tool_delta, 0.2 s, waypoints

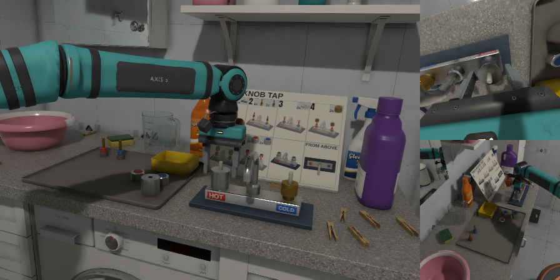R 39 292 784, 0 100 0, -95 0 33, 65. Camera 381, 1 26 97, 100 -4 0

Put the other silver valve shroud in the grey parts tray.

R500500500500500500475
